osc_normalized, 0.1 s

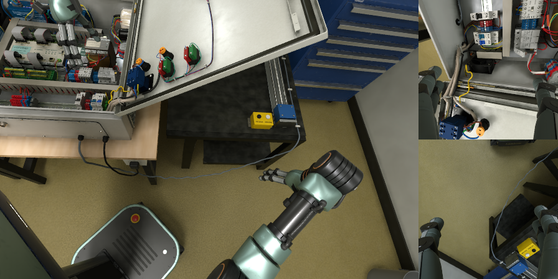R 544 -237 914, 0 0 -100, 0 100 0, 126, tips 0 -75 146, 12 74 147, -12 74 147. L 410 488 994, -6 -34 -94, 78 58 -26, 126, tips 0 75 146, 12 -74 146, -12 -74 147. Camera 241 -80 1535, 38 17 -91, 68 -72 15

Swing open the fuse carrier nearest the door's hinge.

[0.000, 0.000, 0.000, 0.000, 0.000, 0.000, -1.00, 0.000, 0.000, 0.000, 0.000, 0.000, 0.000, 0.000, 0.000, 0.000, 0.000, 0.000, 0.000, 0.000, 0.000, 0.000, -1.00, 0.000, 0.000, 0.000, 0.000, 0.000, 0.000, 0.000, 0.000, 0.000]
